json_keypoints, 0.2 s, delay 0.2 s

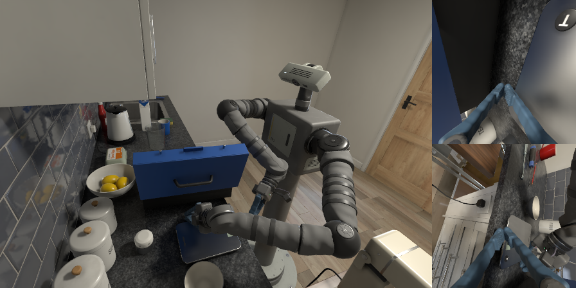R 400 266 960, 67 40 -62, 54 32 78, 0. L 604 139 939, 24 -74 -63, 2 66 -75, 0. Camera 764 732 1630, -35 -80 -49, -93 37 6
{"right": {"points": [319.9, 218.1, 1034.8, 395.1, 262.8, 952.1, 405.9, 269.1, 967.7]}, "left": {"points": [575.1, 227.0, 1014.5, 604.5, 145.2, 931.1, 604.0, 132.1, 946.2]}}

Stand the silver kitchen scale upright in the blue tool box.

{"right": {"points": [320.2, 219.2, 1034.7, 394.7, 266.8, 952.9, 405.0, 273.5, 968.7]}, "left": {"points": [567.0, 251.4, 1036.5, 595.6, 176.4, 945.9, 597.2, 155.7, 968.9]}}
